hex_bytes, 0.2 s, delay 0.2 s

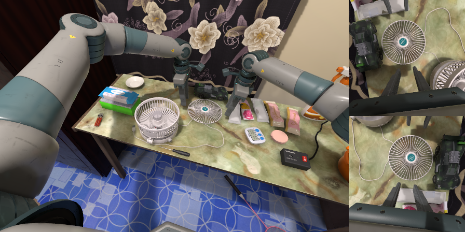R 258 561 538, -12 99 2, 29 1 96, 44. L 52 558 604, 11 99 -5, -30 -1 -95, 43. Base. Head 17 48. Camera 608, 0 75 66, 100 0 0

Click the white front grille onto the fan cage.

800800800800800800A7B802802805800800800AA1800800800800800
